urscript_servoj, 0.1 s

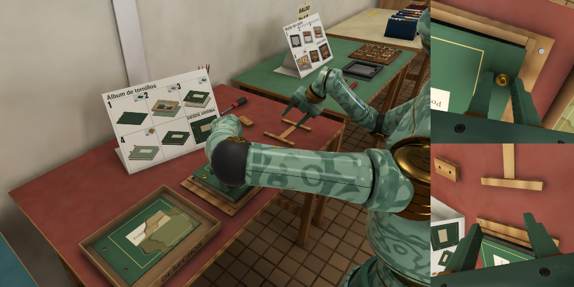R joints 41 21 -26 121 78 -140 -10, 524 -174 954, 51 8 -85, -84 -16 -52, 54. L joints 103 35 -113 89 118 -82 79, 532 198 879, 0 0 -100, -5 100 0, 25. Torso joints 300. Base. Camera 61 764 1554, 55 -61 -57, -75 -66 -3
servoj([0.7190, 0.3579, -0.4474, 2.1049, 1.3658, -2.4395, -0.1667]) # right
rq_move(129) # right
servoj([1.7994, 0.6041, -1.9772, 1.5565, 2.0555, -1.4331, 1.3874]) # left
rq_move(198) # left
set_torso([0.300])
set_base([0.000, 0.000, 0.0000])

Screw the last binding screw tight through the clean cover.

servoj([1.8395, 0.5881, -2.0411, 1.5577, 2.0757, -1.3811, 1.8368]) # left
rq_move(222) # left
set_base([0.000, 0.000, 0.0002])
